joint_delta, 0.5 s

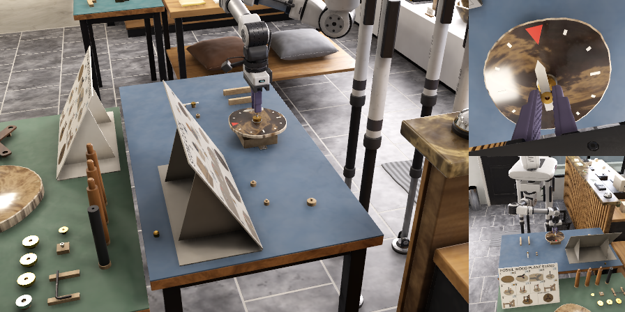R joints 17 105 -89 126 -77 82 91, 503 283 110, -1 0 -100, 29 -96 0, 15. Torso joints 641. Base. Camera 501 1720 834, 4 -85 -53, -100 -3 -3

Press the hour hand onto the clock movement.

R496491478503479488504485 B500500500
